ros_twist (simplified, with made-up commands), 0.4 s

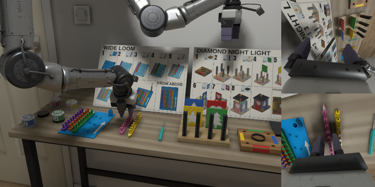R 199 36 857, -3 36 -93, 100 9 0, 27. L 555 277 1130, 4 -8 -100, -27 -96 6, 94. Base. Camera 552 -832 1300, -30 88 -36, 95 32 -1

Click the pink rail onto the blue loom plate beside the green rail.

right_twist: {linear: {x: 0.001, y: -0.001, z: -0.059}, angular: {x: 0.00, y: 0.00, z: 0.00}}
right_gripper: {position: 0.027}
left_twist: {linear: {x: 0.000, y: 0.000, z: 0.000}, angular: {x: 0.00, y: 0.00, z: 0.00}}
left_gripper: {position: 0.094}
cmd_vel: {linear: {x: 0.000, y: 0.000}, angular: {z: 0.000}}
